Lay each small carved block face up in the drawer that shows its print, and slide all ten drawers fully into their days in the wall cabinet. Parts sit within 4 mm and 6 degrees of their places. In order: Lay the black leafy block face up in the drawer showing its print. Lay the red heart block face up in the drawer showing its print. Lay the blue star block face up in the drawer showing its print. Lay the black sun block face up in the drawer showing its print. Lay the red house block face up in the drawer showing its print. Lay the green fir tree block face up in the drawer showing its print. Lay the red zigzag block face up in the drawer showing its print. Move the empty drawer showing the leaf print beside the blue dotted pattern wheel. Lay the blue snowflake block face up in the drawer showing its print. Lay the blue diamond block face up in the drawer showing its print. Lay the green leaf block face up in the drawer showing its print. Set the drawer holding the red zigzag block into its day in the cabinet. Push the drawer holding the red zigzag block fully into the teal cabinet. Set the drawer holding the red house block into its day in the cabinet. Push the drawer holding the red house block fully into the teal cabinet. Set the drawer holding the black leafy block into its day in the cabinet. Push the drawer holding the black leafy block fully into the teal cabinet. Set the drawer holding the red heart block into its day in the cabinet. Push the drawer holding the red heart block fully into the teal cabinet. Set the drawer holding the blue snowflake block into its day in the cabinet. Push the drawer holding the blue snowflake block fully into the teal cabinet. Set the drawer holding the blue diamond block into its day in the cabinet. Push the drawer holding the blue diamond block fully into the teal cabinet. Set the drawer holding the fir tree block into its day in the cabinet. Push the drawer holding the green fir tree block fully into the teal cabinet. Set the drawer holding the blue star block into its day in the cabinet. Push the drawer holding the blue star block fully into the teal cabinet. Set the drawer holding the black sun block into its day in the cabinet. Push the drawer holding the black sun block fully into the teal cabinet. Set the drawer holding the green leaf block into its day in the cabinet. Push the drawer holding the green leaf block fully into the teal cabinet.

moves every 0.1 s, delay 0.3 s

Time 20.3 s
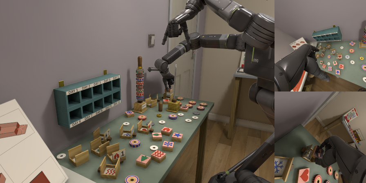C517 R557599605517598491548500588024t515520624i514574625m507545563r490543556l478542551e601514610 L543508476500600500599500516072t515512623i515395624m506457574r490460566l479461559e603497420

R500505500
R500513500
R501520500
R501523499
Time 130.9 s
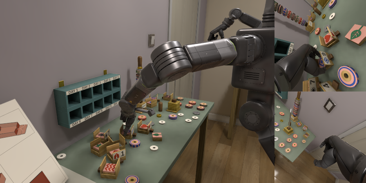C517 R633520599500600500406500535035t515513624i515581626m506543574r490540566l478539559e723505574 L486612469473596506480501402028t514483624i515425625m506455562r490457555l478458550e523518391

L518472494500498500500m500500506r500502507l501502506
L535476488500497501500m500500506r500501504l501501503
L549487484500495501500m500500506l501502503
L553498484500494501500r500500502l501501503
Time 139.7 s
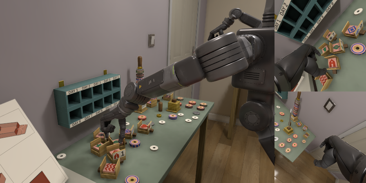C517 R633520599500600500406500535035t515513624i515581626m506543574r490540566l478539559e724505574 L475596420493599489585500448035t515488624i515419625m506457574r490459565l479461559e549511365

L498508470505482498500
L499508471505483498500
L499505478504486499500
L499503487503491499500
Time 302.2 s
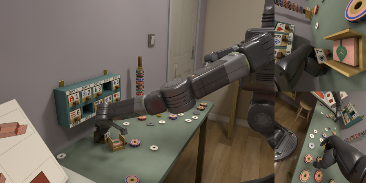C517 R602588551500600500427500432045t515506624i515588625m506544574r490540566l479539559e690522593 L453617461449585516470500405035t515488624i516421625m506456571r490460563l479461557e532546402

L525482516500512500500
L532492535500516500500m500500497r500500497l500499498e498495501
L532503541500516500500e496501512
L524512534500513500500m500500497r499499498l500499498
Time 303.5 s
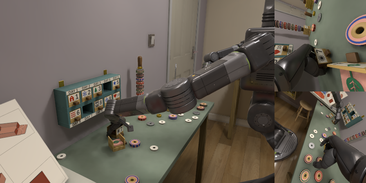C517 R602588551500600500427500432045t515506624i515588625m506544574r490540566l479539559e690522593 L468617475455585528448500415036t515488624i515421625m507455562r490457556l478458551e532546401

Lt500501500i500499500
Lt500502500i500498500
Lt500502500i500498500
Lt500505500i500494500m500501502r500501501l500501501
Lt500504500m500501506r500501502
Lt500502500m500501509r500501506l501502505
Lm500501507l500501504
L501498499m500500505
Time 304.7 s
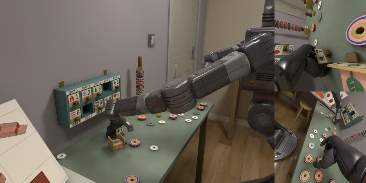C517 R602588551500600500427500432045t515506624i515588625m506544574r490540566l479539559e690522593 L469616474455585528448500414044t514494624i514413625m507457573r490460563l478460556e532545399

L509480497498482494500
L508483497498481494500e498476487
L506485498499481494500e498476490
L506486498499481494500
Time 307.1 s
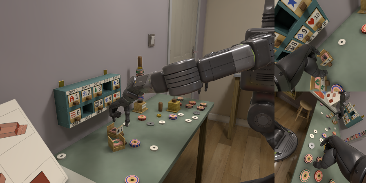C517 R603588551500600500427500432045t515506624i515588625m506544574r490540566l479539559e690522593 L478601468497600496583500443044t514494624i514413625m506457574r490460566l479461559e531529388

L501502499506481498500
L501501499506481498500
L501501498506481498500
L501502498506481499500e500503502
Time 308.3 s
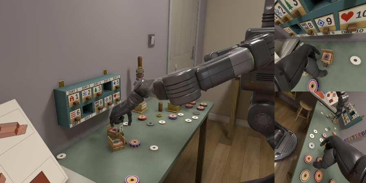C517 R603588551500600500427500432045t515506624i515588625m506544574r490540566l479539559e690522593 L478603468495598521598500520044t514494624i514413625m506457574r490460566l479461559e532536391

L502503499506481502500
L502502499506481503500
L502502499505482504500
L502502499505482504500
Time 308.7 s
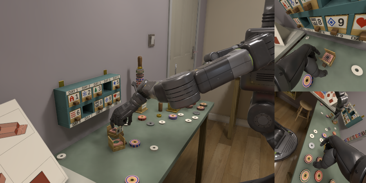C517 R603588551500600500427500432045t515506624i515588625m506544574r490540566l479539559e690522593 L479604468486595527589500546044t514494624i514413625m506457574r490460566l479461559e532539393

L502502500505481504500
L502502500504481504500
L502502500504481505500e499508516
L502502500504481505500
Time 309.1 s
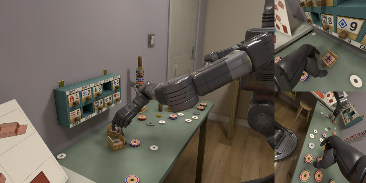C517 R603588551500600500427500432045t515506624i515588625m506544574r490540566l479539559e690522593 L479605468474592529574500567044t514494624i514413625m506457574r490460566l479461559e532544397

L502502500503486504500
L501501500502491502500
hold
L501500499500498500500
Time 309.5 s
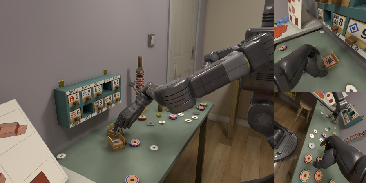C517 R603588551500600500427500432045t515506624i515588625m506544574r490540566l479539559e690522593 L479606468461589526556500583044t514494624i514413625m506457574r490460566l479461559e532547403

L500500499
hold
L500499500
hold
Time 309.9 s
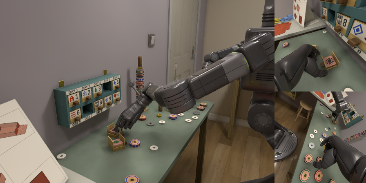C517 R603588551500600500427500432045t515506624i515588625m506544574r490540566l479539559e690522593 L479607468460588524552500585044t514494624i514413625m506457574r490460566l479461559e532548404

hold
L497507501
L494515504
L492521505
L492521505
L493517503
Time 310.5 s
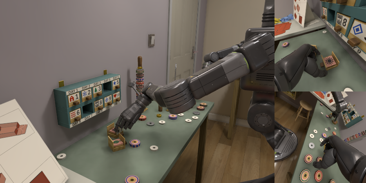C517 R603588551500600500427500432045t515506624i515588625m506544574r490540566l479539559e690522593 L479608468460588524552500585044t514494624i514413625m506457574r490460566l479461559e532549406

L496511502
hold
hold
hold
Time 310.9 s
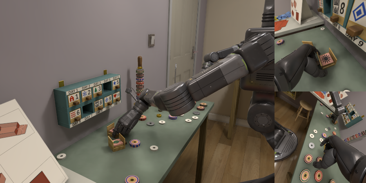C517 R603588551500600500427500432045t515506624i515588625m506544574r490540566l479539559e690522593 L476616470460588524552500585044t514494624i514413625m506457574r490460566l479461559e533553410

Lt501495500i501506500
Lt501489500i501511500
Lt500489500i500511500
Lt500501500i500501500
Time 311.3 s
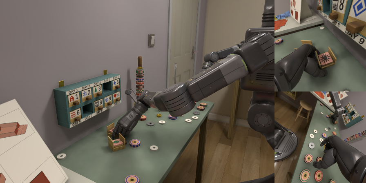C517 R603588551500600500427500432045t515506624i515588625m506544574r490540566l479539559e690522593 L475617470460588524552500585043t515493624i515414625m506457574r490460566l479461559e533553410

Lt500494499i501508499m500500499r500500499l500500499
Lt501484498i502517498m500500497r500500497l500500498
Lt501476496i502523496l501500497
Lt502477497m500500497r500500497
L500493499t502475496i502524495m500500497r500500497l501499497
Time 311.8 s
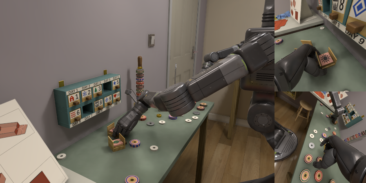C517 R603588551500600500427500432045t515506624i515588625m506544574r490540566l479539559e690522593 L475617470460588524552500585036t515489624i515420625m506457574r490460565l479461559e533553410

L500480499m500500497r500500497e495490496
L498466496m500500497r500500497l500500498e493484490
L496457489501500502500m500500497r500500497l500500498e494480482
L492455479502500503500e497479473
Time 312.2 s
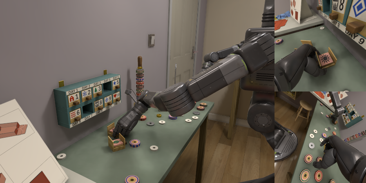C517 R603588551500600500427500432045t515506624i515588625m506544574r490540566l479539559e690522593 L475615470460588524552500585034t515488624i515421625m507457570r490460561l479461555e533551409

L488459469503500504500m500500497r500499498l500499498e500479466
L485466462503500505500e504480462
L483468459503500505500
L479470460503501505500m500499498r499499499l500499499
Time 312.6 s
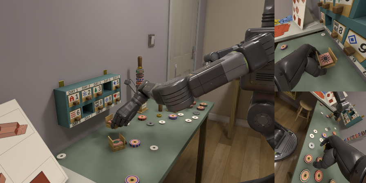C517 R603588552500600500427500432045t515506624i515588625m506544574r490540566l479539559e690522593 L473599465457587526552500585034t515488624i514421625m507457566r491460558l479460553e531543399

L475473465503501505500
L474479477503500505500
L479488494m500499499r500499499
L486496504500500501500
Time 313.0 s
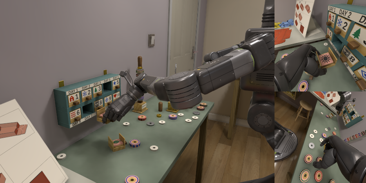C517 R603588551500600500427500432045t515506624i515588625m506544574r490540566l479539559e690522593 L465587449452582530553500585034t515488624i514421625m507456563r490458557l478459552e534536385

L493499505
hold
hold
hold
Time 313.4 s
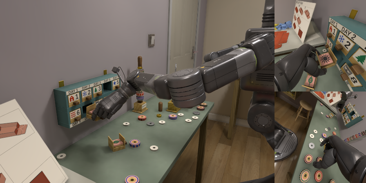C517 R602588551500600500427500432045t515506624i515588625m506544574r490540566l479539559e690522593 L457583447449580531553500585035t515488624i514421625m507455562r490458556l478459551e534535386

hold
hold
hold
hold
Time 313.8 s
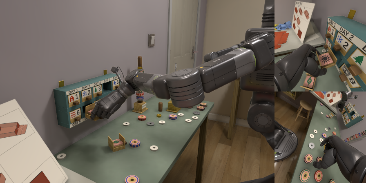C517 R602588551500600500427500432045t515506624i515588625m506544574r490540566l479539559e690522593 L457583447449580531553500585035t515488624i514421625m507455562r490458556l478459551e533535386

L500499501
L498500502501502501500
L496500503501503502500
L495501502
L495501503
L496501503
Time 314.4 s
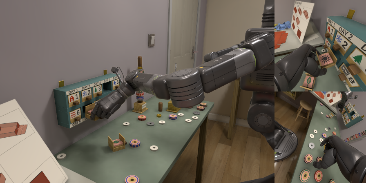C517 R603588551500600500427500432045t515506624i515588625m506544574r490540566l479539559e690522593 L456583448449579533554500584035t515488624i514421625m507455562r490458556l478459551e534536386

L496501503
L496501502
L495499502499500499500e496497506
L495497503498500497500
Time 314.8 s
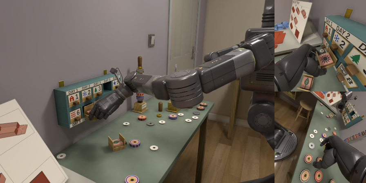C517 R602588551500600500427500432045t515506624i515588625m506544574r490540566l479539559e690522593 L454584449449579533555500584035t515488624i514421625m507455562r490458556l478459551e533536388

L495496503498500496500
L495496503498500496500
L495497503499500497500
L495498503499500498500
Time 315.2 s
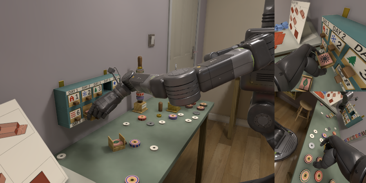C517 R603588551500600500427500432045t515506624i515588625m506544574r490540566l479539559e690522593 L452584450451581532555500584035t515488624i514421625m507455562r490458556l478459551e531535391

L496498503
L496498503499500499500
L495498503
L495498503499500499500
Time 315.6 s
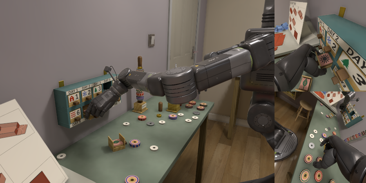C517 R602588551500600500427500432045t515506624i515588625m506544574r490540566l479539559e690522593 L450583451454584530555500584035t515488624i514421625m507455562r490458556l478459551e530535394

L495498503
L496498503500500499500
L497499502
hold
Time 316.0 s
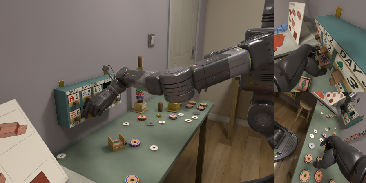C517 R602588551500600500427500432045t515506624i515588625m506544574r490540566l479539559e690522593 L448583453455585529555500584035t515488624i514421625m507455562r490458556l478459551e529535396

hold
Lt501477496i503523496
Lt500489499i501511499
Lt500501500i499500500
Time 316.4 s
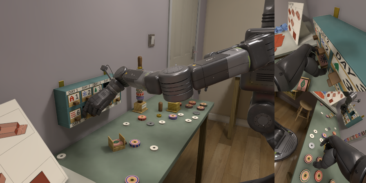C517 R603588551500600500427500432045t515506624i515588625m506544574r490540566l479539559e690522593 L447583453456585529555500583035t515488624i514421625m507455562r490458556l478459551e529535397

Li500499500
Lt500501500i500499500
Lt500502500i500498500
Lt500503500i500497500
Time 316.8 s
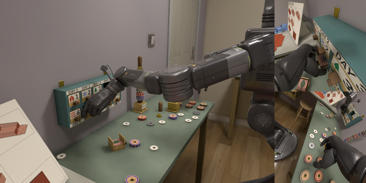C517 R602588551500600500427500432045t515506624i515588625m506544574r490540566l479539559e690522593 L447583453456585529555500583038t515490624i514419625m507455562r490458556l478459551e529535397

Lt500505500i500494500m500501505r500502503l501502502
Lt501503500m500501506r500502506l500502505
Li501497500m500500506r500502506l500502505
Lm500500506r500500503
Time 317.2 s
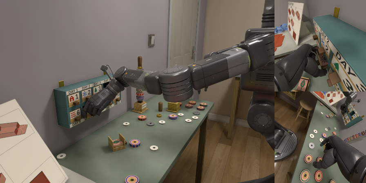C517 R602588551500600500427500432045t515506624i515588625m506544574r490540566l479539559e690522593 L447583453456585529555500583042t514493624i514415625m507455563r490458557l478459552e529535397

L507499495m500500505r500500502l501500502
L518498489500501500500m500501504r500500502l501500502
L528498488500504500500m500500503
L532498492500507500500r500500502l500500502
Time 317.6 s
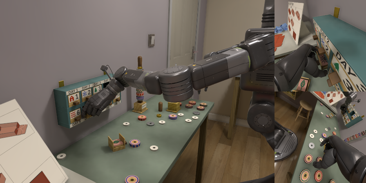C517 R602588551500600500427500432045t515506624i515588625m506544574r490540566l479539559e690522593 L448583453456585529555500583045t516494624i515413625m507456572r490460562l478461557e529535396

L531498502500509500500r500500502e509494478
L526499512500509500500e504495490
L516499517500506500500
L504500515500503499500
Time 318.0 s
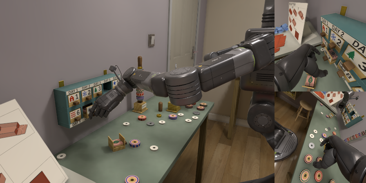C517 R603588551500600500427500432045t515506624i515588625m506544574r490540566l479539559e690522593 L459582450458585533562500579045t516494624i515413625m507456574r490460565l479461559e533534386

L493500512
L485499510
L484499509
L486499508
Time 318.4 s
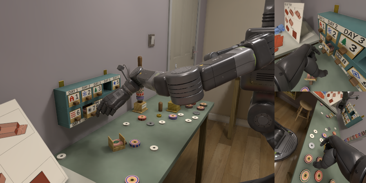C517 R603588551500600500427500432045t515506624i515588625m506544574r490540566l479539559e690522593 L462582456461585535566500575045t516494624i515413625m507456574r490460566l479461559e532534388

L491499505
L495499503
hold
hold
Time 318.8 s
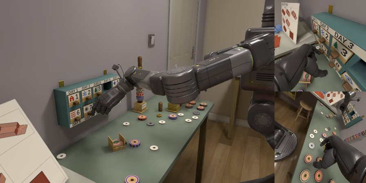C517 R602588551500600500427500432045t515506624i515588625m506544574r490540566l479539559e690522593 L457582459461585535566499575045t516494624i515413625m507456574r490460566l479461559e531535393

hold
L509499494500499501500
L517501487500497501500
L517506482499491500500
L512509481499486499500
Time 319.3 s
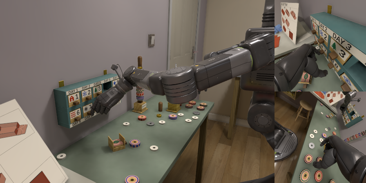C517 R603588551500600500427500432045t515506624i515588625m506544574r490540566l479539559e690522593 L456582459461585535566499575045t516494624i514413625m507456574r490460566l479461559e531535392

L507511482500484499500e499503504
L504511484500484499500
L502508488499487499500
L501505493499492499500
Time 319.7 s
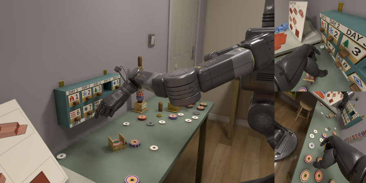C517 R603588551500600500427500432045t515506624i515588625m506544574r490540566l479539559e690522593 L462585452456585529555500584045t516494624i515413625m507456574r490460566l479461559e532536390

L501502497500496500500
hold
hold
hold
